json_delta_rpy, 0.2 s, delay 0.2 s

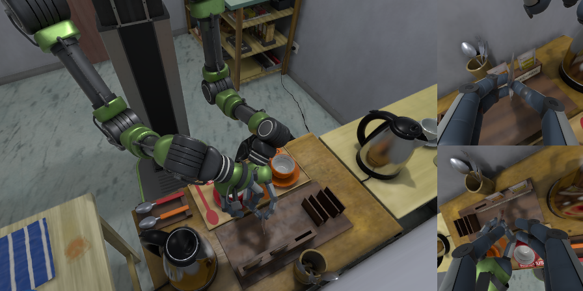R 627 132 241, 26 21 -94, -14 -96 -25, 16, tips 0 -17 146, 12 16 146, -12 16 146. L 629 192 150, 85 -14 -50, -33 -89 -32, 0, tips 0 10 144, 12 -9 145, -12 -6 146. Base. Camera 871 -9 865, -58 18 -80, 33 94 -3

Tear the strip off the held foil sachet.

{"right": {"position": {"x": 2.9, "y": 9.2, "z": -20.1}, "rotation": {"roll": -0.1, "pitch": 2.3, "yaw": -2.3}, "grip": 0.12}}
